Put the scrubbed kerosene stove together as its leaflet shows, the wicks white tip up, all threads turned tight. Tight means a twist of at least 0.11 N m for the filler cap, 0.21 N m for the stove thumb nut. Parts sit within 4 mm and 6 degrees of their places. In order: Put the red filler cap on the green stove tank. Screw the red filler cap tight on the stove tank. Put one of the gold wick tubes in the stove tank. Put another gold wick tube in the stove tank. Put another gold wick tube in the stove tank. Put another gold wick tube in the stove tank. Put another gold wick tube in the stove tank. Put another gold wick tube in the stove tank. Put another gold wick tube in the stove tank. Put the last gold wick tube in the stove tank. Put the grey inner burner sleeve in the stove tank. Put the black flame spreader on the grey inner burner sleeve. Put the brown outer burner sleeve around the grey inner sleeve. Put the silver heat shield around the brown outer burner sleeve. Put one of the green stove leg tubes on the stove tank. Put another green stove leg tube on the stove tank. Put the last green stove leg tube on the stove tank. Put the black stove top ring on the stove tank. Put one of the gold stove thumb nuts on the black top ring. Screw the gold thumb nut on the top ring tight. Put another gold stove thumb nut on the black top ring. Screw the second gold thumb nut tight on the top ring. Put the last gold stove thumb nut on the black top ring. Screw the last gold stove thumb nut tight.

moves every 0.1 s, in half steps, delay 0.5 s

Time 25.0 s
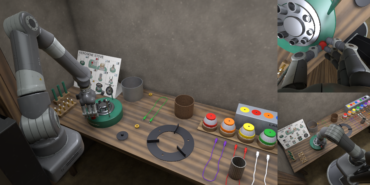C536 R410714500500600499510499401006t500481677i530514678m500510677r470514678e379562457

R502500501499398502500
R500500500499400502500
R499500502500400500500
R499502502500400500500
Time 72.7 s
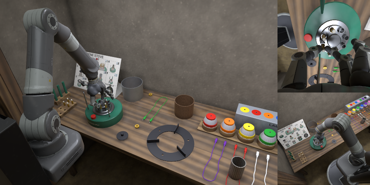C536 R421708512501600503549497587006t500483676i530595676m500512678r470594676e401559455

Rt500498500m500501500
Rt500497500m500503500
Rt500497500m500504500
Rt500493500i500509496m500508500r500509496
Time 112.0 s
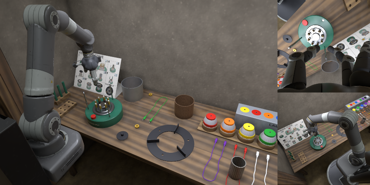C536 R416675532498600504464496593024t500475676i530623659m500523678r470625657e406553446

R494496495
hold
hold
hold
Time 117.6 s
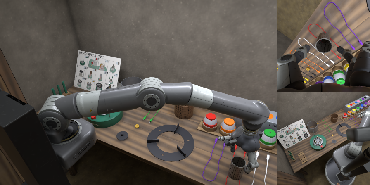C536 R597709399499600500480499598090t500442675i530623659m500555678r470625657e501617407

R499526502t500512500m500488500
R498514499500500500500t500502500m500497500
Rt500505500i500500499m500491499r500497502
Rt500510498i500496503m500485497r500494505
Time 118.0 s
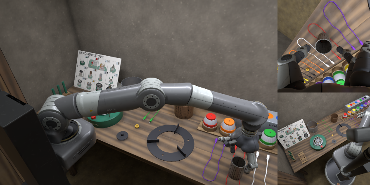C536 R596712399499600500480500598082t500446675i530622659m500551678r470625657e502617407

Rt500512498i500493505m500482496r500493506
Ri500494505m500484497r500492506
Rt500513498i500496503m500482496r500492506
Ri500498501r500492506
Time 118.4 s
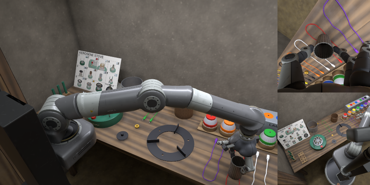C536 R596717400500600500480500598060t500457676i530622660m500540678r470625657e502619407

Ri500498501r500492505
Ri500498501r500492505
Ri500495503r500493504
R500496500i500495503r500492504
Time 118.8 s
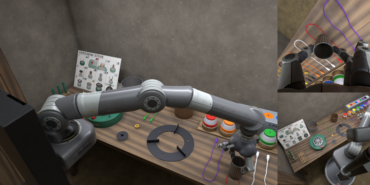C536 R596718400500600500480500598056t500458675i530611668m500538677r470617663e502619407

R499478502
R493456505i500497502r500494503
R476436517i500497501r500494502
R458426530
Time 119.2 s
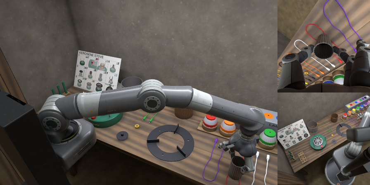C536 R596717400500600500480500598056t500458675i530608670m500538677r470606671e502619407

R441426542
R430434550i500496502
R426444554
R423450555i500495502
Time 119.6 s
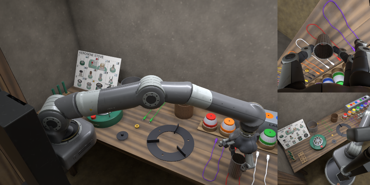C536 R595711400500600500480500598056t500458675i530603673m500538677r470598675e501615407

R422454557
R419456558
R418460560501500503500
R418462560e438442529
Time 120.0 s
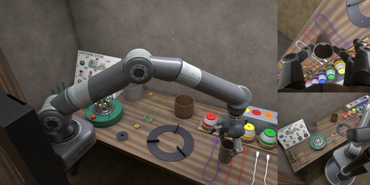C536 R582696410501600500480500598056t500458675i530599675m500538677r470594676e492590412

R417466561
R417466561
R418468560
R418470560
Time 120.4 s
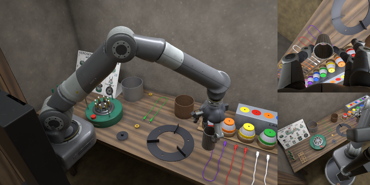C536 R565686422501600500480500598056t500458675i530595676m500538677r470594676e479571418

R417472561501500503500
R417474563
R416476560
R416476560
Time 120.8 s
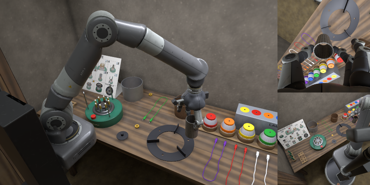C536 R549679434501600500480500598056t500458675i530595676m500538677r470594676e464558424

R415478562
R415480562
R416480560
R417482561
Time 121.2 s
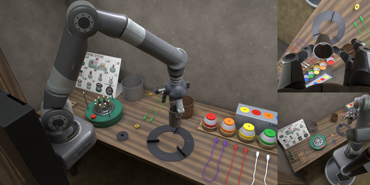C536 R528672449501600501480499598056t500458675i530595676m500538677r470594676e449550426

R415484562
R415486562
R415486562502500501500
R415488562
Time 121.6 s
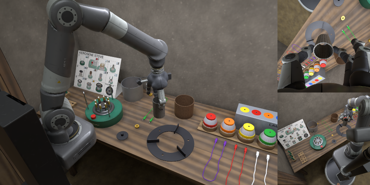C536 R509667462501600501480500598056t500458675i530595676m500538677r470594676e436544426

R413490561
R412492563501500503500
R415494562
R415496562
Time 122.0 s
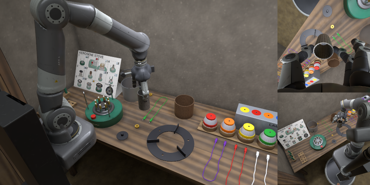C536 R490664476501600501480500598056t500458675i530595676m500538677r470594676e425541424

R415500562
R415504562
R415508562
R415512562
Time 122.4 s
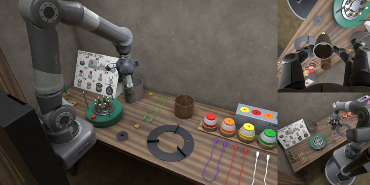C536 R471661489500600501481499598056t500458675i530595676m500538677r470594676e418540423

R415518562
R417526561
R422538557
R430548550
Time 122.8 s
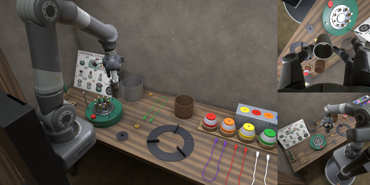C536 R454661501500600501481499598056t500458675i530595676m500538677r470594676e416540426

R447556538
R468560524
R486554511
R496542503
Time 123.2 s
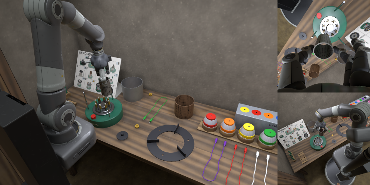C536 R435665515500600501481499598056t500458675i530595676m500538677r470594676e417542434

R500524500
R501512498502500501500
hold
hold
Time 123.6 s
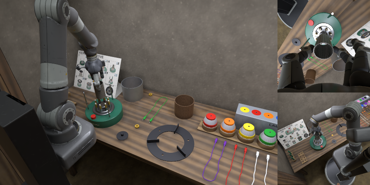C536 R423677523500600501481499598056t500458675i530595676m500538677r470594676e419546446

hold
R503516499
R504534497
R503542499498500499500
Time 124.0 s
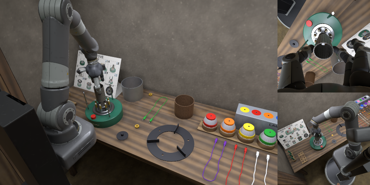C536 R422684524500600501481498598056t500458675i530595676m500538677r470594676e420548450

R500538500498500499500
R498530499
R500522500
R500518500
